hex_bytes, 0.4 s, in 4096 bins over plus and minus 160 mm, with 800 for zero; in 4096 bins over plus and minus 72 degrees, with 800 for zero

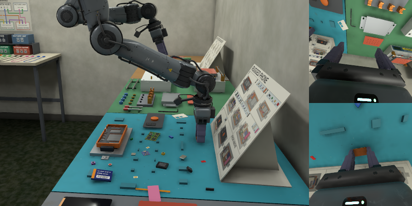R 172 442 958, 0 100 0, 5 0 100, 37. L 47 198 1335, 34 94 -3, 7 0 100, 94. Base. Camera 458, 0 31 95, 100 -1 0

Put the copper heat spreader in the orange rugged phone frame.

81B8066407FF7FE7E5A45800800800800800800000800800800
